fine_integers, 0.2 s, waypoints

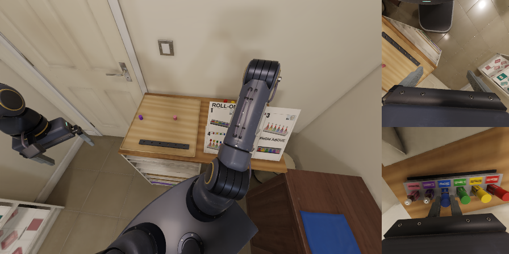R 323 -696 93, 4 -4 -100, 81 59 0, 22. L 413 167 324, 0 0 -100, 0 100 0, 110. Base. Head -35 55. Camera 31 -43 739, 47 -33 -82, -58 -82 0
32258,-69567,9347,14034,27534,-335,2218,41307,16656,32404,2,-31399,-8,11000,0,0,0,-6146,9615

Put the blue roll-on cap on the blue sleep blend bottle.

32278,-69591,9041,13960,27670,-353,3218,41338,16649,32391,0,-31406,-1,11000,-3,-41,6,-6086,9597
